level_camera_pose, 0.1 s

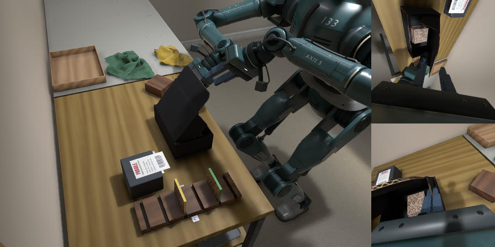R -7 608 789, -75 60 -28, -31 6 95, 2. L 92 478 683, -69 69 23, -72 -63 -28, 32. Base. Camera 725, 2 70 72, 100 -3 0
R498652447425560472469506595002 L523620421431569523428437472032 B500500500

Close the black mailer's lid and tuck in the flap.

R498652447425560472469506595003 L521621421431569523428437471032
